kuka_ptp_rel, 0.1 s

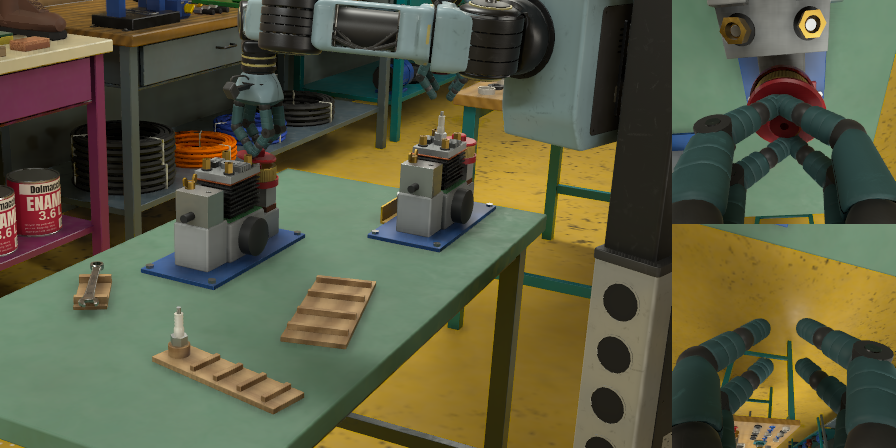R joints 96 43 -97 92 78 -92 17, 548 -247 220, 16 -25 -96, 84 54 0, 19, tips 19 -18 131, 19 17 131, -19 17 131, -19 -17 131. L joints 94 40 -102 77 -85 82 50, 559 235 172, 0 0 -100, 97 24 0, 0, tips 20 0 128, 19 -6 131, -19 1 127, -19 7 132. Torso joints 717. Base. Camera -837 1414 648, 67 -67 -32, -69 -72 3

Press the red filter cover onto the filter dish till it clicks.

R: GRIP(18.4)
L: PTP_REL {A1 -0.21, A2 -0.20, A3 0.00, A4 -0.39, A5 0.12, A6 0.04, A7 -0.21}
